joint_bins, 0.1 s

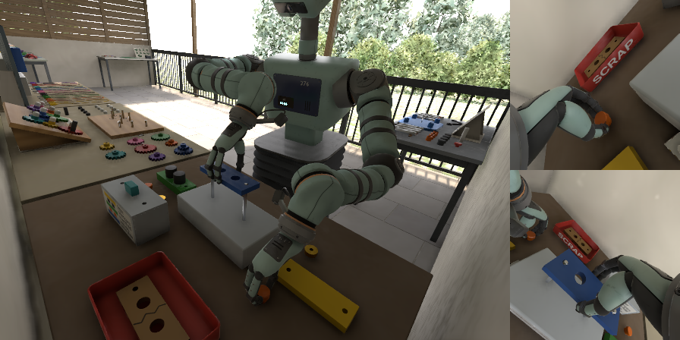R joints 101 19 -73 77 86 -106 122, 576 84 929, 0 2 -100, 99 -14 -1, 49, tips 13 9 105, 20 71 106, 5 70 105. L joints 55 35 -18 68 59 -78 31, 687 270 805, 0 0 -100, -99 15 0, 21, tips 13 -23 104, 20 -56 105, 5 -56 105. Torso joints 187. Base. Camera 947 408 1185, -74 -50 -44, -59 81 7

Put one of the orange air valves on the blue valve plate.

128 128 128 128 128 128 128 109 128 128 128 128 128 128 128 128 128 128 128 128 128 128 128 128 18 128 128 128 128 128 128 128 128 128 128 128 128 128
